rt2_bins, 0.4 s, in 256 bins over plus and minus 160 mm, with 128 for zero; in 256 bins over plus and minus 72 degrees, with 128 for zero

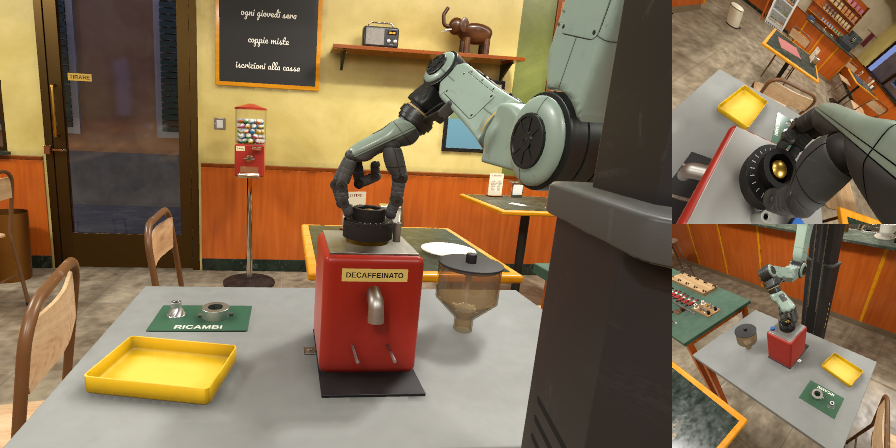R 473 248 281, -1 0 -100, -2 100 0, 56, tips 19 18 149, 31 93 150, 8 92 150, -14 52 68. Camera -325 216 418, 97 11 -21, 12 -99 5

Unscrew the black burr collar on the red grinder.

0 128 128 128 128 128 68 120 128 128 128 128 129 128 128 129 128 128 126 134
